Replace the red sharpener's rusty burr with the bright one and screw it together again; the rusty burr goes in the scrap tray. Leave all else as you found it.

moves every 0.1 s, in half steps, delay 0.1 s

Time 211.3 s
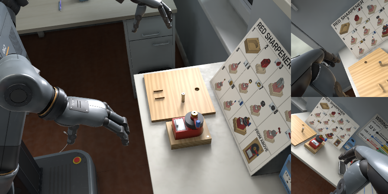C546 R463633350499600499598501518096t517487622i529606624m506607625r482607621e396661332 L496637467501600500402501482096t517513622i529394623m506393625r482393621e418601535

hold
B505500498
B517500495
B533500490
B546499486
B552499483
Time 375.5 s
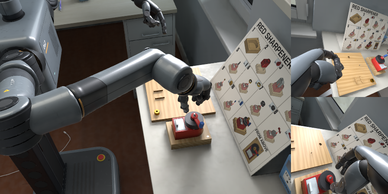C546 R524662396500600500570500571038t517515625i527582627m506557615r487540567e431604335 L492656492482558420406466496000t535423594i529390621m506460565r487463560e403625580

Rt500478496i502518496m500493468
R500500500m500498485
Rm500499494
Rm500500497
hold
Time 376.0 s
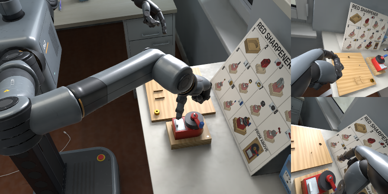C546 R524662396500600500570500571069t516488622i529602625m506543577r487540567e431604335 L492656492482558420406466496000t535423594i529390621m506460565r487463560e403625580

R493502509500486500500t500512502i499496501
R478506523500464500500t500517502i499490501
R469508532500450500500t500516501i499490500e516492509
R464510536500444500500t500511500i499493499
R464508536500442500500t500511500i499494499
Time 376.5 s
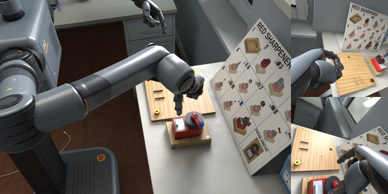C546 R518663403501600500542500591045t517506624i528590626m506544575r487540567e434603337 L492656492482558420406466496000t535423594i529390621m506460565r487463560e403624580

R462510537500440500500t500514500i499491500
R462508537500440500500t500512500i499490500
R462508537501442502500t500509500i499490500
R462508535501442502500t500506500i499489500
R462508535500442500500t500497500i500497500e537498525
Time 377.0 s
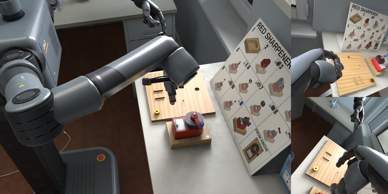C546 R508666413501600501488500599021t517522624i526575625m506544575r487540567e443604341 L492656492482558420406466496000t535423594i529390621m506460565r487463560e403624580

R462512537500442500500t500503499i499492499m500500498r500500499e540498528
R462514537498442501500t500502500i499495500m500500499r500499500e540502528
R467526531499450503500t500504499i499494499r500500499e537508525
R476538521501464502500t500501500i500499500m500500501r500500501e531512521
R487546511500480500500
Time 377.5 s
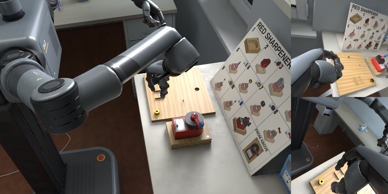C546 R499672422500600500443500583015t517524623i525568625m506544574r487540566e452605347 L492656493483558420406466496000t535423594i529390621m506460565r487463560e403624580

R495550504500492500500
R498550501
R500548500500500500500
R500536500
R500518500
